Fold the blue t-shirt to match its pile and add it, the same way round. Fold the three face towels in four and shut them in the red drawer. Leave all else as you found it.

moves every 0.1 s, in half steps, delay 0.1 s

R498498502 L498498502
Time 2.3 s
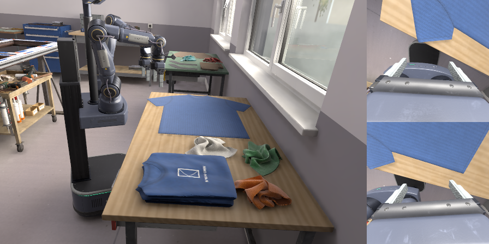C525 R468607603500600500536500407110e394537580 L442618670500600500536500407110e381535713

B500497495
B499489483
L498500498 B497478467
B495469452
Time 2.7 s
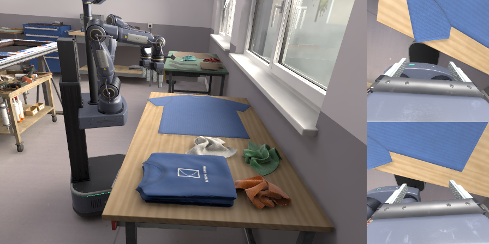C525 R467607597500600500533500405110e393537577 L443618665500600500533500405110e383535711

B493462440
B492458434
B492457433
B493460437
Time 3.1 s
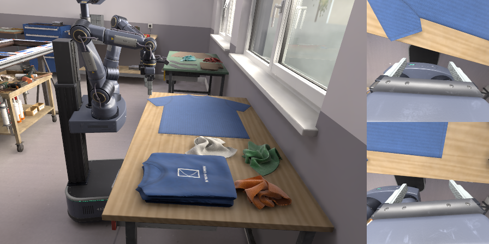C525 R459607562500600500515500401110e383537558 L447618633500600500515500401110e396535691

B494465444
B495471453
B497480469
B499491486
